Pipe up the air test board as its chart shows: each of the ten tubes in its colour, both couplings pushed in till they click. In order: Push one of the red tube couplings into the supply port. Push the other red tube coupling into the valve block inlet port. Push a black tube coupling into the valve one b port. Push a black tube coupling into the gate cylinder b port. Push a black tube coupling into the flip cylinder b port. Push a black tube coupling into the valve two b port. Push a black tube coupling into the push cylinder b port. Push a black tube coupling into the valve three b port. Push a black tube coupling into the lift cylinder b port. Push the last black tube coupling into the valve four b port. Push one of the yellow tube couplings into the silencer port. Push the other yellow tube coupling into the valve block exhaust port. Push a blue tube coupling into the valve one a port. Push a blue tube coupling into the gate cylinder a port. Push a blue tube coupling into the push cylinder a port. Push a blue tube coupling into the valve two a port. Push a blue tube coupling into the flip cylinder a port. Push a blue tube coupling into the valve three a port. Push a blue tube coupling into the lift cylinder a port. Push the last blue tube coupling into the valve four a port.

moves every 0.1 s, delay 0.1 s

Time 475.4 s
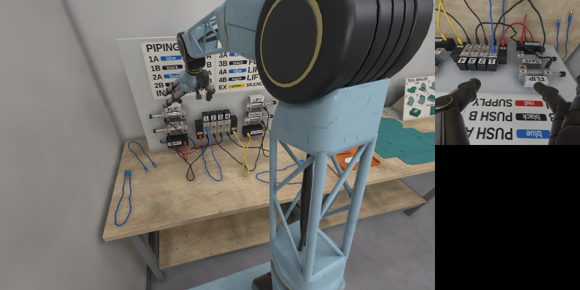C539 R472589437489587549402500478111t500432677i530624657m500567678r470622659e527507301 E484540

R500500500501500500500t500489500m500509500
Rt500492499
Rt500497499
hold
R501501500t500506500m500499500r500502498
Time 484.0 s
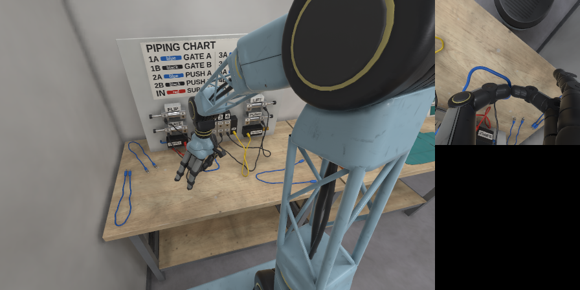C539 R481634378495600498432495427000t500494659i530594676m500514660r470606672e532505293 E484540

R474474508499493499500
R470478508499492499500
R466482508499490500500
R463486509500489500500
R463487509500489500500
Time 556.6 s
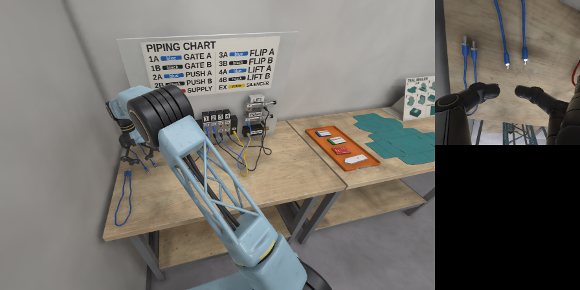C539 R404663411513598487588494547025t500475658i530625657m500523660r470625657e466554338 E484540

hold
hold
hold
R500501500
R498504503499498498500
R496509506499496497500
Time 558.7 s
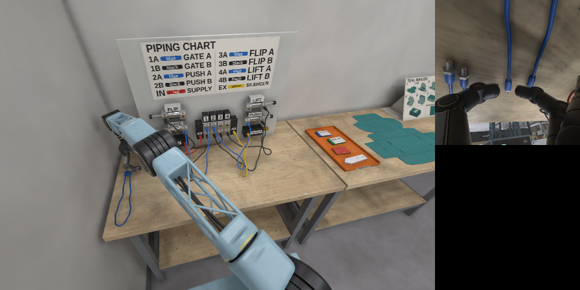C539 R400681418536589474578486561025t500475658i530625657m500523660r470625657e453597353 E484540

R501504499
R500504500
R500502500
hold
Rt500503500m500497500
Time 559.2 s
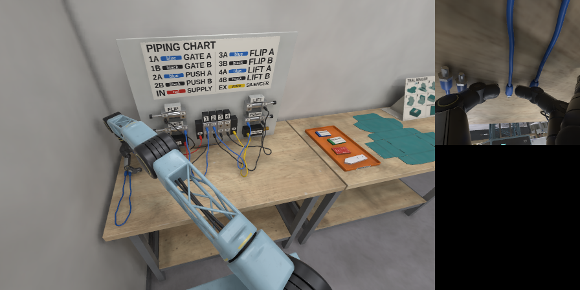C539 R399682418536589474578486561025t500475658i530625657m500523660r470625657e452598354 E484540

Rt500505500m500495500
R500500500m500495500
Rt500504500m500495500
Rt500503500m500495500
Rt500503500m500495500
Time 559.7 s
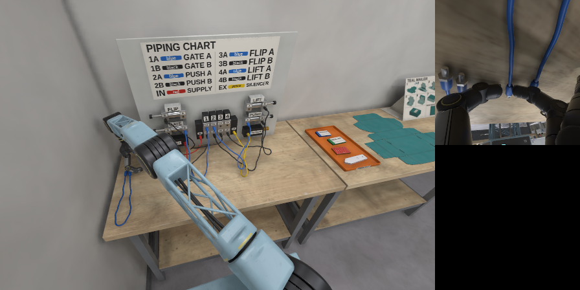C539 R399682418536589474578486561014t500480658i530625657m500517660r470625657e452598354 E484540

Rt500504500m500500499
Rt500504500m500502500
Rt500504499
Rt500505499
hold
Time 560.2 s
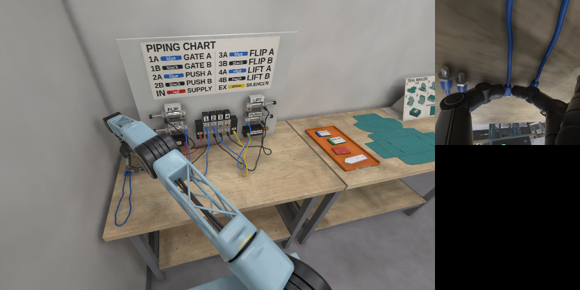C539 R399682418536589474578486561009t500485658i530625657m500517660r470625657e452598354 E484540

Rt500504500
Rt500504500
Rt500501500
Rt500502497i500498502m500492496r500498502
Rt500508493i500493506m500481489r500494505
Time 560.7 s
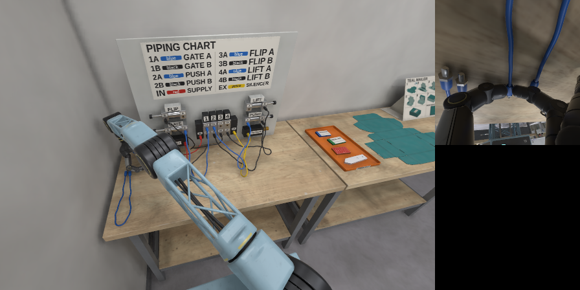C539 R399682418536589474578486561006t500488658i530625657m500518660r470625657e452598354 E484540

Rt500514489m500473482r500493506
Rt500516489i500493506r500493506
Ri500492506m500473483r500492506
R500501500i500492506r500492506
Rt500517488i500492506r500492506
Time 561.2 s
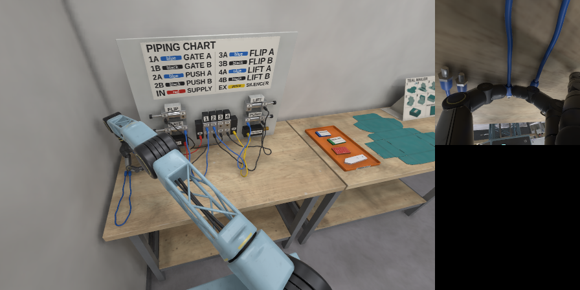C539 R399682418536589474578486561006t500487658i530613666m500517660r470613666e452598354 E484540

R501502500i500492505r500492505
R501503500
hold
Ri500494503r500495502
Ri500493504r500494503
hold
Ri500493504r500494503
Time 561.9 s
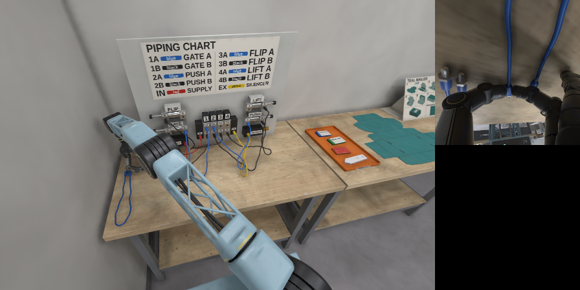C539 R399682418537589474578485560006t500487658i530604672m500516660r470599674e452598354 E484540

hold
R500503500499500500500
R500502499r500497501
R501498498
R502492496
R504484492
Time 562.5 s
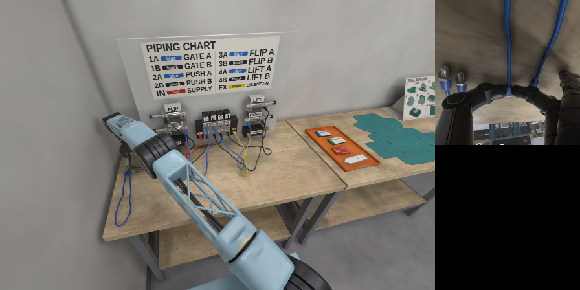C539 R400681417537589474578485561006t500487658i530600674m500516660r470594676e452596353 E484540

R508474485499501500500
R511466479
R513460474498500500500
R515458471
R516457470498500499500
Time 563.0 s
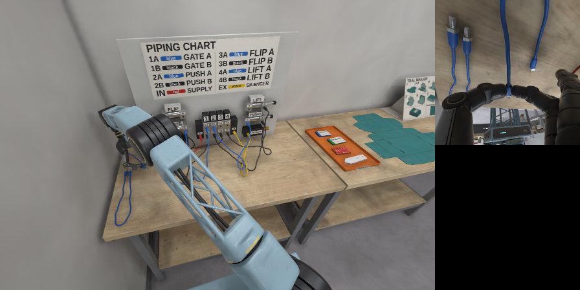C539 R406663405537589472579487560006t500487658i530598675m500516660r470594676e457570344 E484540

R516456469498500499500
R516458469497499500500
R517458468497499500500
R517458469497499500500
R516458469497499500500
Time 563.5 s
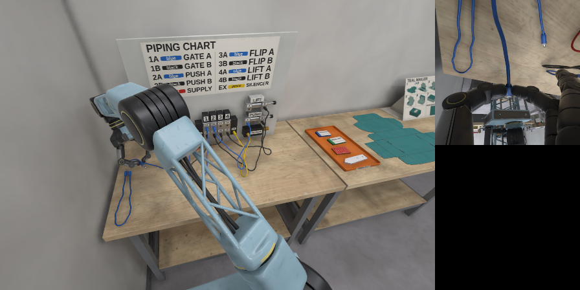C539 R415641388536588469578490562006t500487658i530598675m500516660r470594676e467546331 E484540

R516458469497499500500e524467479
R516458468497499500500
R517458468497499500500
R517458468497499500500
R517458468497497500500
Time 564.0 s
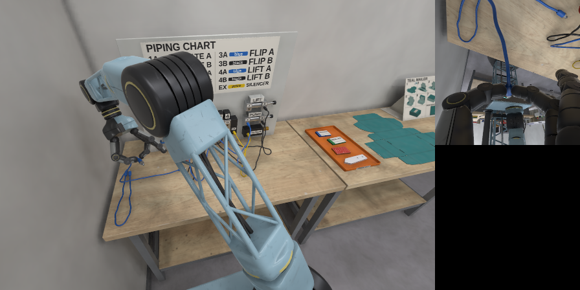C539 R424618370536587466577493564006t500487658i530598675m500516660r470594676e481529318 E484540

R518459468498495501500
R519461467498492501500
R521461467498490500500
R522462467498487500500
R523463466498485500500
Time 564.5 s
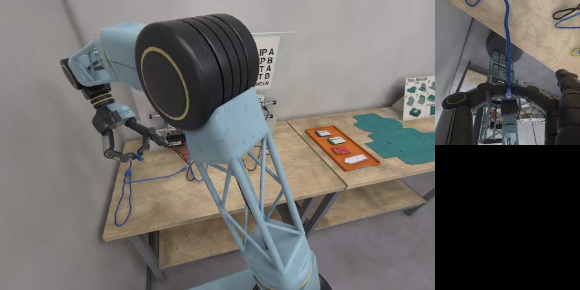C539 R435597353540587470565497576006t500487658i530598675m500516660r470594676e496515302 E484540

R524463466499484500500
R524463466499484500500
R523463466498485501500
R523464467498484500500
R524468473499482500500
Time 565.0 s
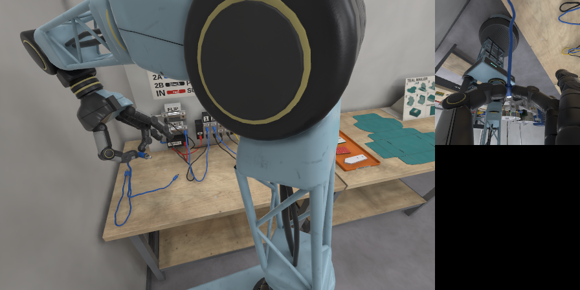C539 R448578334545587481540499592006t500487658i530598675m500516660r470594676e514506286 E484540

R524473480500480499500
R524483495501475498500
R524495510502470498500
R524506526503465498500
R526513536505462498500
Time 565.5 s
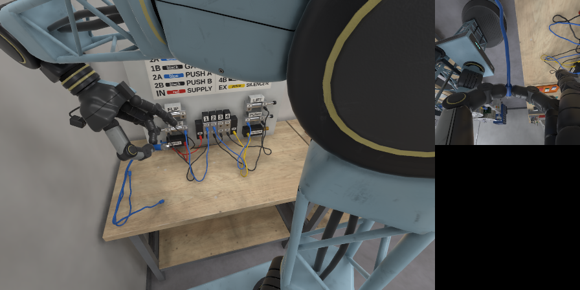C539 R462572336549587508490496599006t500487658i530598675m500516660r470594676e529503275 E484540

R525517541506460499500
R524518542507460501500
R520520543506463503500
R514523543505467505500
R506526544504470506500
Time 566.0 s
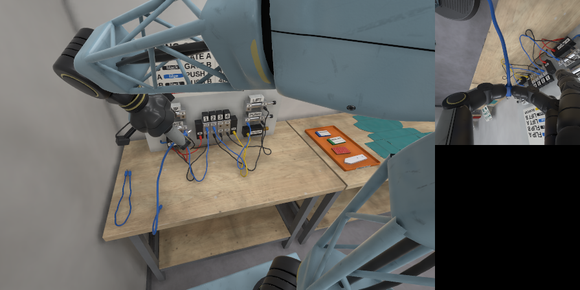C539 R472583359528585545429487569006t500487658i530598675m500516660r470594676e546503263 E484540

R501528544502472507500
R499529545501474508500
R497529544500476508500
R497525539499479507500
R497522535499481506500
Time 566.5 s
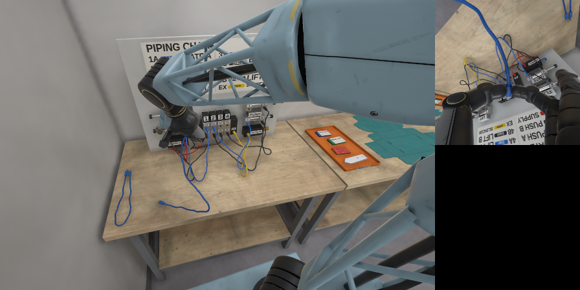C539 R471598382496586550408478531006t500487659i530598675m500516660r470594676e547503265 E484540

R497519532500483506500
R498517528500486505500
R497514525500489504500
R497513524500489504500
R497513525500489504500t500518487i500499500m500474484
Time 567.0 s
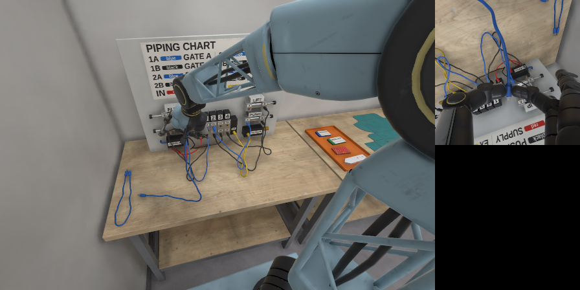C539 R468608397477586545404471506006t500487659i530598675m500516660r470594676e539503274 E484540

R496512526500490504500
R495512526500490503500
R494511527500490503500t500517487i500497501
R496508520500493502500
hold
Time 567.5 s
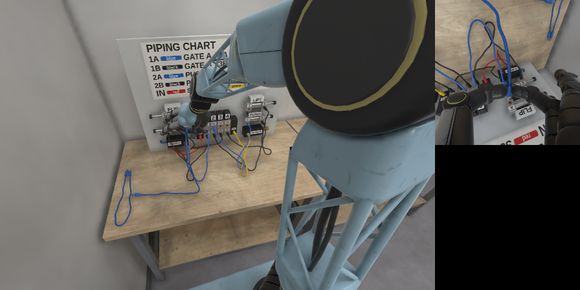C539 R466614410465585540406467490006t500487658i530595676m500517661r470594676e528504285 E484540

hold
hold
R499502503500499501500
R496506515500495502500
R493511527501492503500e477507527
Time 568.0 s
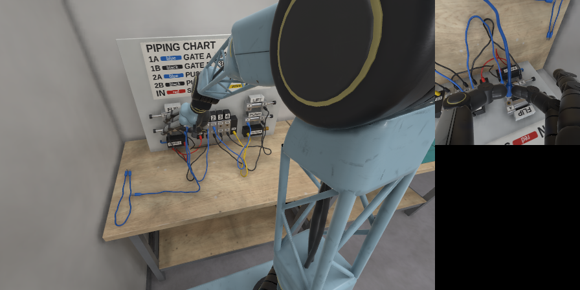C539 R465615413463584539407465486006t500487658i530595676m500517661r470594676e525505289 E484540

R491514534501490503500e473510534
R490515537500490503500e475514540
R491515539500492503500
R493514537
R493511531501498501500
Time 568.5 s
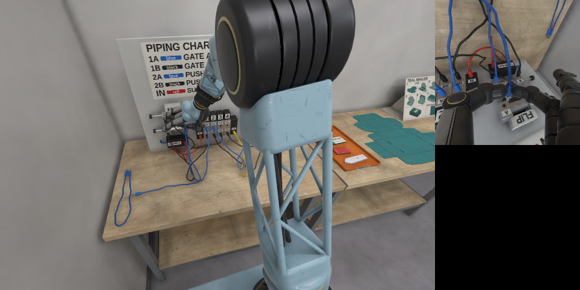C539 R460623432454583533412462473006t500487658i530594676m500517661r470594676e513512308 E484540

R494507524
R497505519
R498503511
R499501505m500473482
hold
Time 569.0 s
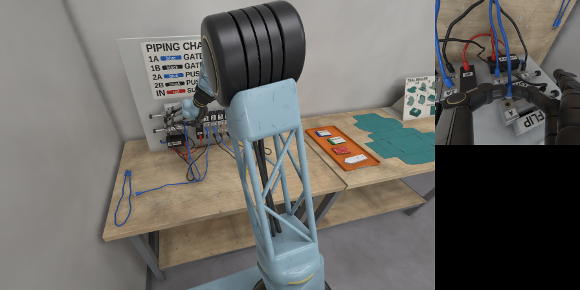C539 R458625441453582533412461472006t500487658i530594676m500517661r470594676e509516317 E484540

R500499501
hold
hold
R500498502499501500500
R500496505498502500500
R499495506498502500500
